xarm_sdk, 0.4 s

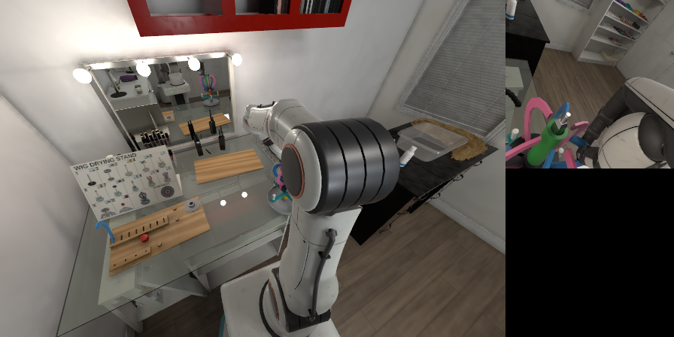R 438 -204 285, 0 -11 -99, -65 -76 9, 0, tips 22 58 176, 24 77 177, 9 64 89, -15 61 79, -31 60 72. Base. Camera 18 128 802, 68 -25 -69, -34 -94 0
arm.set_servo_cartesian([437.9, -203.9, 284.6, 175.1, -3.9, -40.1])
arm.set_gripper_position(0)
arm.move_thumb(21.9, 57.6, 175.6)
arm.move_index(24.0, 76.8, 177.4)
arm.move_middle(9.4, 64.0, 89.3)
arm.move_ring(-14.6, 61.1, 79.2)
arm.move_little(-31.3, 59.6, 72.3)
base.move(0.0, 0.0, 0.0)

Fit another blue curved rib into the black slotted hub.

arm.set_servo_cartesian([437.3, -203.2, 281.3, 175.1, -3.7, -40.1])
arm.move_thumb(21.8, 56.3, 175.7)
arm.move_index(23.7, 77.8, 177.4)
arm.move_middle(9.3, 64.0, 89.2)
arm.move_ring(-15.0, 61.6, 78.7)
arm.move_little(-30.6, 59.5, 72.5)
base.move(0.0, -0.2, 0.0)
